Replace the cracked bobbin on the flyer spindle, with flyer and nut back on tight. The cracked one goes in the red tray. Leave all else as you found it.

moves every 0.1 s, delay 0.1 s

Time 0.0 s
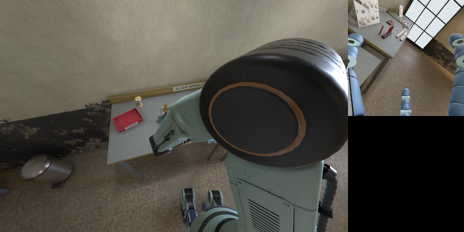C552 R545602321591507540541492409142t500418647i571541647m429541647e522521273 E500552

hold
B501501501
B502505503
B505509505
B507514507
B509519510
B511523513
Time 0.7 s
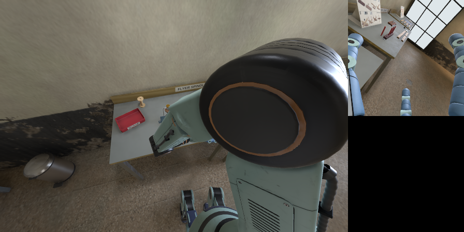C552 R545602321591507541541492409142t500418647i571541647m429541647e522521273 E500552

B513526515
B515530516
B516532517
B517535519
B518536520
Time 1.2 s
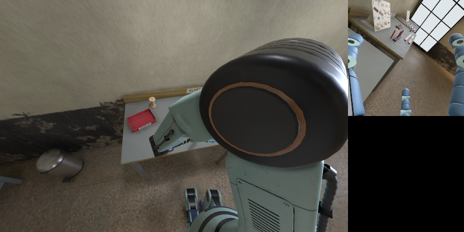C552 R545602321591507541541492409142t500418647i571541647m429541647e522521273 E500552

B518537520
B518537520
B518538521
B518537521
B517535519
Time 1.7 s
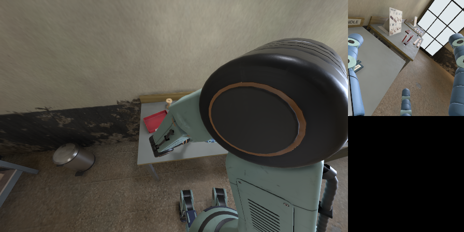C552 R545602321591507541541492409142t500418647i571541647m429541647e522521273 E500552

B516533518
B515531517
B514528516
B512524513
B510520511
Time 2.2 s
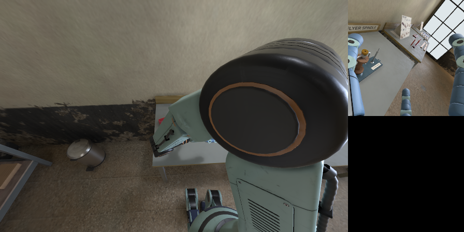C552 R545602321591507540541492409142t500418647i571541647m429541647e522521273 E500552

B508516509
B506511506
B504507504
hold
hold
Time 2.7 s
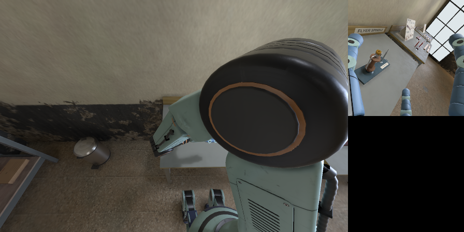C552 R545602321591507540541492409142t500418647i571541647m429541647e522521273 E500552

hold
B505500500
B516501500
B526501500
B527500500
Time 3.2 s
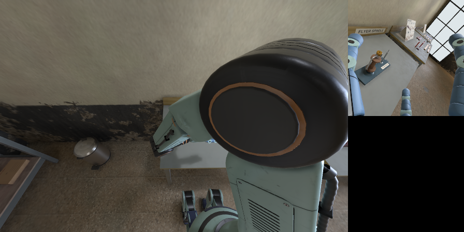C552 R545602321591507541541493409142t500418647i571541647m429541647e522521275 E500552

B516500500
hold
hold
hold
hold
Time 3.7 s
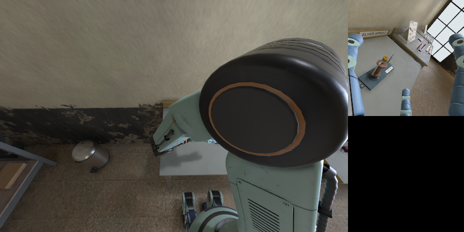C552 R545602321591507540541492409142t500418647i571541647m429541647e522521274 E500552

hold
hold
R503500502501505503500t500503500i498499500m502499500
R506501505501510507500t500506502i493496503m507496503
R509501507502513509500t500504500i496498500m504498500
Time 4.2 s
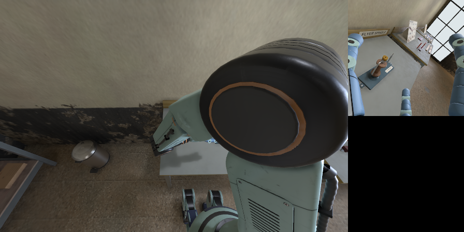C552 R546602321592509538539493408142t500419647i570541647m430541647e522521274 E500552

R509501507503514510500t500506502i492495503m508495503
R510501507503515510500t500516503i479488504m521488504
R510501508503516510500t500502499i499500498m501500498
R510501508504515510500i503502497m497502497
R510501507505515510500t500495497i508505496m492505496
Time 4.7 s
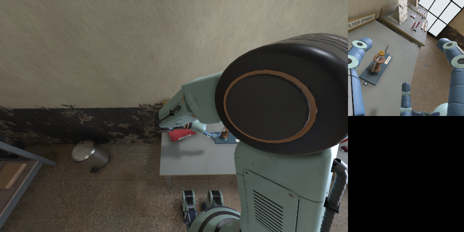C552 R551603324596525513512503401112t500433650i554531651m446531651e527520276 E500552

R510501507506515510500t500501499i501501498m499501498
R511501507506515510500t500506499i498499499m502499499
R511501507506515510500t500507500i497498500m503498500
R510501507506515510500i497498500m503498500
R510501507506515509500i496497500m504497500
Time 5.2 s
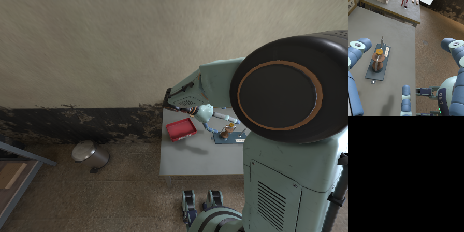C552 R557605327590542489482513403121t500432647i560535647m440535647e533520278 E500552

R511501507507515509500t500507500
R511501507508515509500t500501500i496498500m504498500
R510500506508514508500t500506500i496498500m504498500
R510500506508515508500t500503500i496498500m504498500
R511501507508515508500t500507500i496498500m504498500
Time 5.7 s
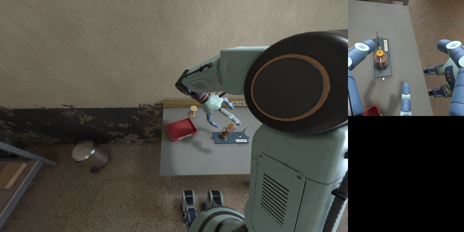C552 R562606330576559472453520414110t500438647i555532647m445532647e539520280 E500552

R511502507509514507500t500506500i496498500m504498500
R511501506509515507500t500506500i496498500m504498500
R511501505509515507500t500505500i496497500m504497500
R511501506509515507500t500506500i496497500m504497500
R510501506510515507500i496497500m504497500
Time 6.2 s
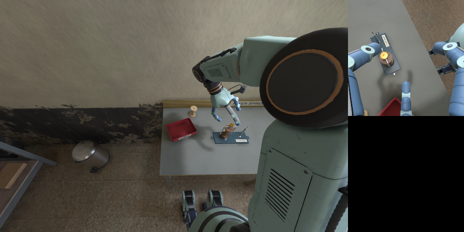C552 R567607333557574464428525435095t500447647i549529647m451529647e545520280 E500552

R510501506510515507500t500506500i496498500m504498500
R511501505510514506500i496498500m504498500
R511501505510514506500t500504500i491495500m509495500
R511501505510515506500t500504500i496498500m504498500
R510501505510515505500t500505500i496498500m504498500
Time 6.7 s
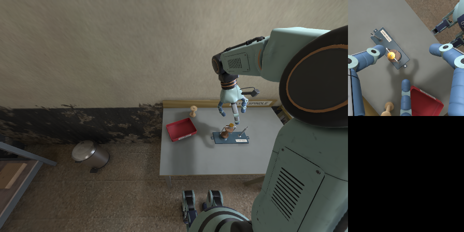C552 R572608336537586466410524463081t500454647i543525647m457525647e550518278 E500552

R510501505511515505500t500505500i496498500m504498500
R510501505511514505500t500505500
R511501505511514505500t500504500i496497500m504497500
R510502505511514504500t500506500i496497500m504497500
R510502504511515504500i496497500m504497500
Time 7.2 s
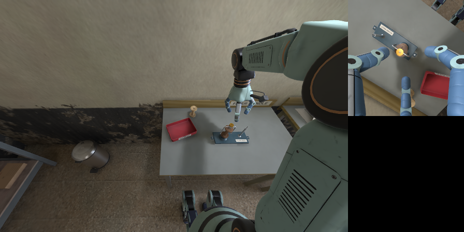C552 R577609339520595476402520494067t500461647i537521647m463521647e554516274 E500552

R510501504511515504500t500504500i495498500m505498500
R510501504512515504500i495498500m505498500
R510501504512514504500i495498500m505498500
R510501504512514504500t500506498i493496498m507496498
R510502505511515503500t500501500i499499500m501499500
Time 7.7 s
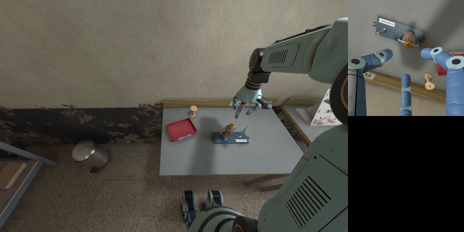C552 R582610342509599493404510525054t500466647i530518647m470518647e556514269 E500552

R510503505511515503500i500499500m500499500
R509508504510514503500
R507521503503510503500
R504532503496506504500t500499500
R502531503494503503500
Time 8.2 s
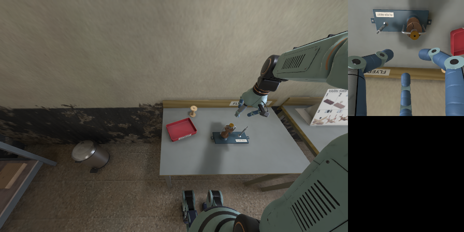C552 R587615344503600508413499549049t500468647i529516646m471516646e558513268 E500552

R501523501494501502500
R500510499
R499503499
hold
R500500500
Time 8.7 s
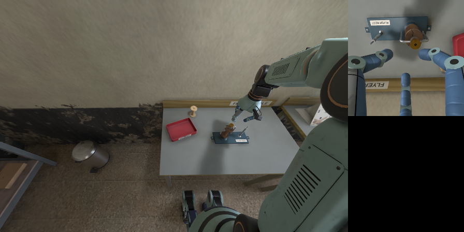C552 R587625345500600500414500552050t500467647i529516646m471516646e561517275 E500552

E498499
E481494
E452486
E421477
E400471
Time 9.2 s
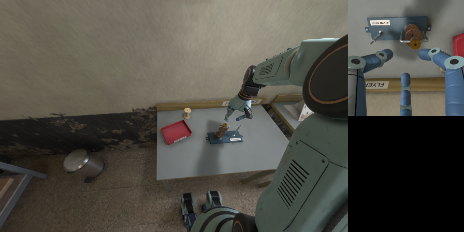C550 R575625353500600500409500542050t500467647i529516646m471516646e556518281 E494550

E400471
E422477
E453486
hold
hold
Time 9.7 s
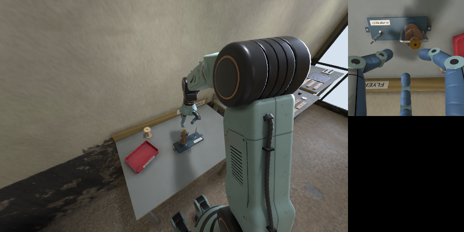C543 R518628372500600500400500501050t500467647i529516646m471516646e530520299 E469543

hold
hold
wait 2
R499501499500505500500
R499503498500512500500
R499503497500516500500
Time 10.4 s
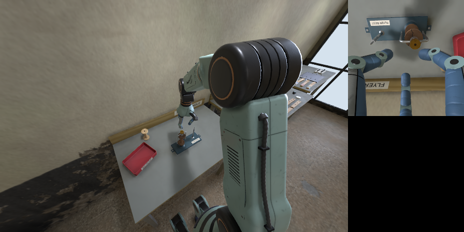C543 R515628372500600500400500502050t500467647i529516646m471516646e529520299 E468543

R498503497500518500500
R498504497500519500500
R498504497500519500500
R498504497500519500500
R498504497500519500500
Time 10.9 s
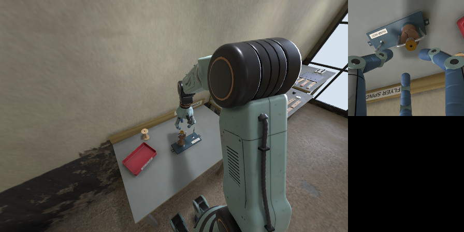C543 R514630371500600500406500535050t500467647i529516646m471516646e529520299 E468543

R498504497500519501500
R498504497500519501500
R498504497500519500500
R498504496499519500500
R498504496499519500500
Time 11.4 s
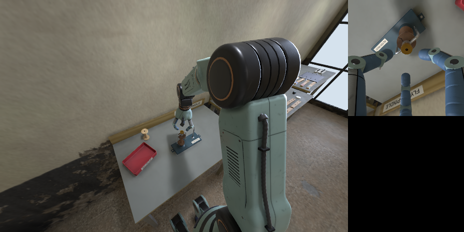C543 R513632369500600501425500566050t500467647i529516646m471516646e528520299 E468543

R498504497500519500500
R499503498500516500500
R499502498500511500500
R499502499500506500500
hold
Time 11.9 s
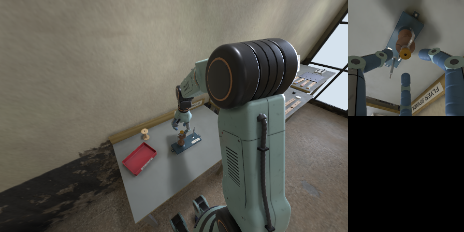C543 R512634368500600500449500586050t500467647i529516646m471516646e528520299 E468543

R500500500
hold
R501501500t500501500
R501507499t500505498i494497498m506497498
R501514499t500505500i496498500m504498500
R501517499
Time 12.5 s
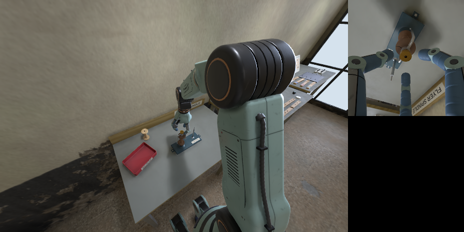C543 R513636367500600500450500587045t500470646i526515646m473515646e528521300 E468543

R500515500t500501500i498499500m502499500
R500508500t500508497i489494496m511494496
R500503500t500504499i496498499m504498499
Rt500508498i491495497m509495497
Rt500498501i501501501m499501501
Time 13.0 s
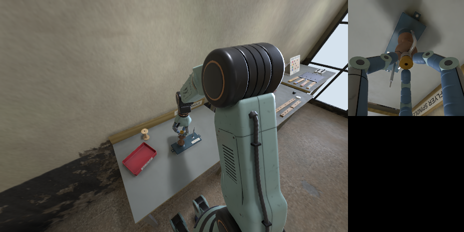C543 R513641367500600500450500587029t500477645i519511644m481511644e527522303 E468543

Rt500504499i494497498m506497498
Rt500500502i505503503m499501503
hold
Rt500501502m495503503
Rt500503501m496502501
Rt500505500
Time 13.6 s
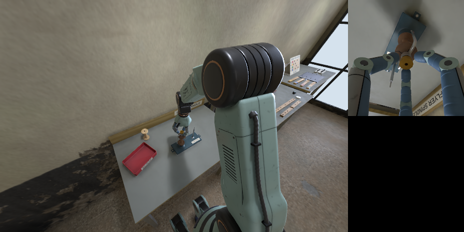C543 R513641367500600500450500587029t500479647i521512647m481511647e527522303 E468543

Rt500505500
Rt500501500i499499500m501499500
Rt500507497i491494496m510494496
Rt500513493i483490491m518490491
Rt500517491i479488488m521488488
Ri483491491
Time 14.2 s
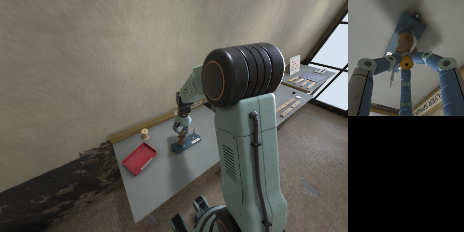C543 R513641367500600500450500587020t500483646i517509645m484509645e527522303 E468543

Rm516491491
Ri484492492
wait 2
R499499501500488501500
R499499501500474500500
R500499501501463500500
R499499501501456500500
